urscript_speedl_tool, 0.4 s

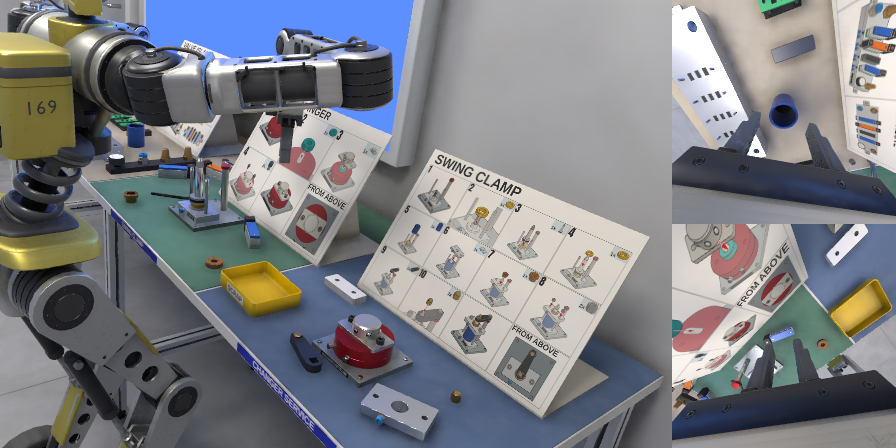R -57 361 1156, -1 100 1, 10 1 -100, 26. L -522 463 1728, 0 100 0, 99 0 13, 64. Base. Camera 567, 5 40 92, 99 -12 0

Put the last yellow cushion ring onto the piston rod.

speedl(in_tool([0.202, 0.125, -0.025, -0.01, 0.02, 0.62]), a=5) # right
rq_move(194) # right
speedl(in_tool([0.000, 0.000, 0.000, 0.00, 0.00, 0.00]), a=5) # left
rq_move(107) # left
set_base([0.000, 0.000, 0.000])
